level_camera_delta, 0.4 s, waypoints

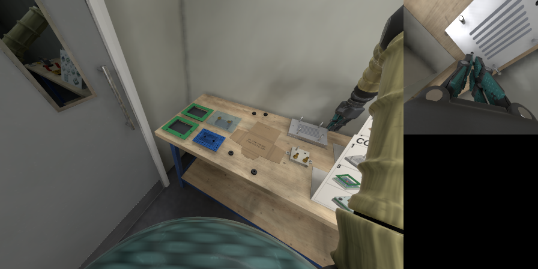R 748 503 577, 0 100 0, -4 0 100, 7. Base. Camera 597, 0 70 72, 100 0 0

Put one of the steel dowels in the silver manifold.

R500508499500500500493 B500500500
